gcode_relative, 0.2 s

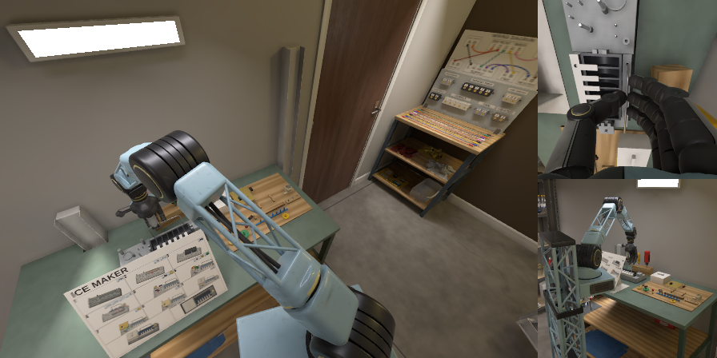R 673 552 135, -1 0 -100, 94 34 -1, 0, tips 0 -13 175, 30 9 178, 0 9 177, -30 9 178. Base. Camera 20 184 929, 71 -17 -69, -24 -97 0

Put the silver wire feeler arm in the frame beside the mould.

G91 G1 X-0.5 Y-0.5 Z-4.3 A0.1 B0.2 C0.3 S0.0
M100 (index) 0.0 -1.0 0.0
M100 (ring) 0.0 -1.2 -0.6
